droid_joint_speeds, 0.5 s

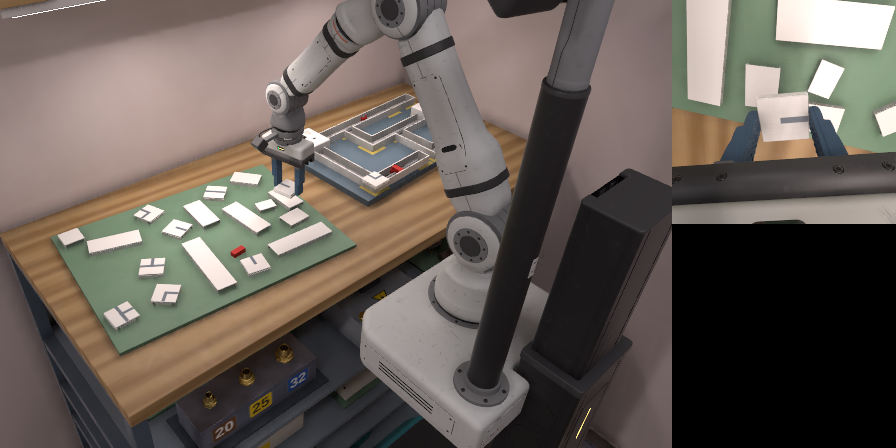R joints -7 27 111 0 42 82, 545 61 967, -1 0 -100, 97 25 0, 48. Torso joints 532. Base. Camera -368 762 1744, 58 -54 -61, -66 -75 4

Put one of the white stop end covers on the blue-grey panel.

[0.58, -0.01, 0.01, 0.01, 0.00, -1.22, 0.65, 0.000, 0.000, 0.000, 0.000]
